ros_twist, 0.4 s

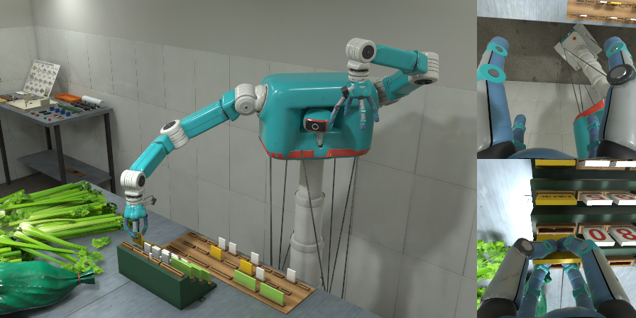R 205 -711 141, 8 0 -100, 100 -5 8, 5, tips 0 -8 122, 9 0 123, 0 10 122, -10 0 122. L 419 -2 621, 0 0 -100, 0 -100 0, 126, tips 0 73 123, 73 0 123, 0 -73 123, -73 0 123. Base. Camera 1857 -574 1063, -92 13 -36, 14 99 1

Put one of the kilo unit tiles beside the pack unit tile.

right_twist: {linear: {x: 0.001, y: 0.000, z: -0.019}, angular: {x: 0.02, y: 0.00, z: 0.00}}
right_gripper: {position: 0.000}
right_thumb: {thumb_x: 0.000, thumb_y: -0.002, thumb_z: 0.002}
right_index: {index_x: 0.001, index_y: 0.003, index_z: -0.001}
right_middle: {middle_x: 0.003, middle_y: -0.001, middle_z: -0.001}
right_ring: {ring_x: -0.001, ring_y: 0.003, ring_z: 0.001}
left_twist: {linear: {x: 0.000, y: 0.000, z: 0.000}, angular: {x: 0.00, y: 0.00, z: 0.00}}
left_gripper: {position: 0.126}
left_thumb: {thumb_x: 0.000, thumb_y: 0.000, thumb_z: 0.000}
left_index: {index_x: 0.000, index_y: 0.000, index_z: 0.000}
left_middle: {middle_x: 0.000, middle_y: 0.000, middle_z: 0.000}
left_ring: {ring_x: 0.000, ring_y: 0.000, ring_z: 0.000}
cmd_vel: {linear: {x: 0.000, y: 0.000}, angular: {z: 0.000}}
